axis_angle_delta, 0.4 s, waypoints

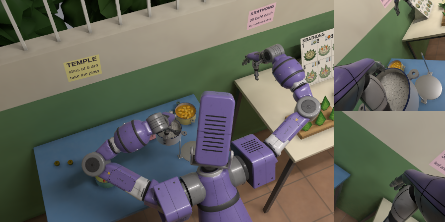R 544 -466 295, 0 0 -100, 100 0 0, 96, tips 15 -12 123, 21 106 124, 4 106 125, -13 107 122. L 390 52 269, 1 -1 -100, -76 65 -2, 96, tips 14 14 121, 21 -114 118, 4 -115 119, -12 -112 118. Base. Camera -403 379 1502, 57 -23 -79, -40 -92 -2

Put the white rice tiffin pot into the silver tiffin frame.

right position: 0.0 0.0 0.0; rotation: 0.82 -0.52 0.25 0.1; thumb: 0.0 0.0 0.0; index: 0.0 0.0 0.0; ring: 0.0 0.0 0.0
left position: 1.7 -8.8 -0.3; rotation: 0.00 -0.01 1.00 24.5; thumb: -0.1 -2.4 0.4; index: -0.1 1.2 0.4; middle: 0.0 0.7 0.1; ring: 0.0 0.2 0.1
base: 0.0 0.0 0.0
